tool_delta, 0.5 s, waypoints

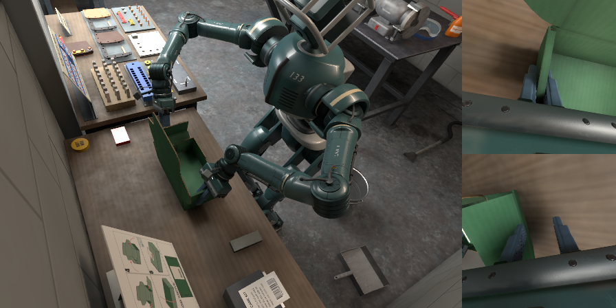R -145 803 760, 12 86 -49, -43 49 76, 43. L 0 834 487, -51 81 -29, -49 1 87, 9. Base. Camera 1647, 10 77 64, 99 -13 0

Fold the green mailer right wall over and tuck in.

R500456512489510498518 L499503501499500500491 B500500500
